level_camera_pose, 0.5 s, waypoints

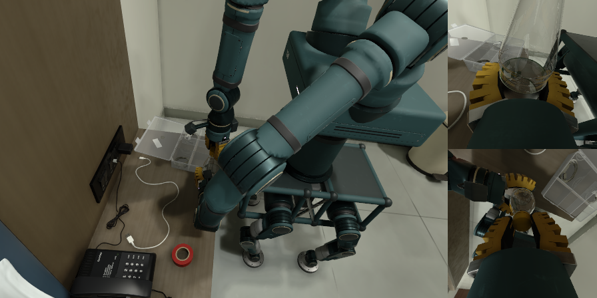R 45 572 563, 0 100 0, -50 0 87, 26. L 43 695 569, 4 17 98, 100 1 -4, 57. Camera 788, 9 71 70, 99 -12 0
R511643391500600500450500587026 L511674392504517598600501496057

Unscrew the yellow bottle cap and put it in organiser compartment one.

R511643391500600500400500501004 L511674392504517598600500495046
